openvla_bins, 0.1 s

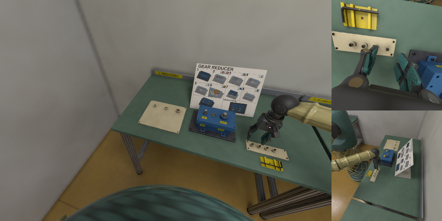R 477 139 704, 0 70 72, -89 -33 32, 54. Base. Camera 668, 0 -70 -72

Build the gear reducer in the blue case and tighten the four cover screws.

128 130 130 128 127 128 122 128 128 128
